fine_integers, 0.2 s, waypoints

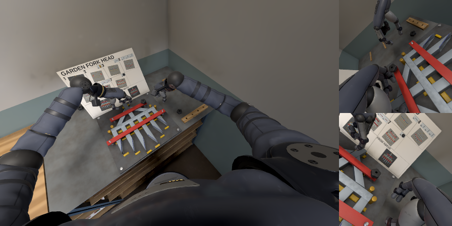R 571 -81 964, 0 0 -100, 91 41 0, 39, tips 15 20 125, 23 74 126, 7 74 125, -10 40 66, -21 39 60. L 571 140 962, 0 0 -100, -34 94 0, 36, tips 18 -14 117, 17 -85 121, 4 -45 92, -10 -40 66, -21 -39 59. Base. Head -14 56. Camera 119 -18 1477, 54 -14 -83, -25 -97 0
57143,-8128,96390,-17030,-26397,10,3899,1469,2002,12459,2345,7423,12579,651,7381,12534,-985,3984,6575,-2147,3882,5974,57101,13957,96210,5396,-30922,-42,3566,1792,-1395,11733,1721,-8465,12112,396,-4456,9183,-970,-4032,6616,-2132,-3877,5946,0,0,0,-2522,9779

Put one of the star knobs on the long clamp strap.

57141,-8113,96390,-17031,-26397,14,3895,1459,2017,12458,2410,7425,12579,654,7358,12529,-990,4000,6504,-2126,3875,5981,57117,13987,96238,5396,-30921,-39,9497,1632,1106,12306,2220,-10354,12486,741,-10011,12515,-971,-4031,6626,-2112,-3879,5953,0,0,-1,-2522,9780
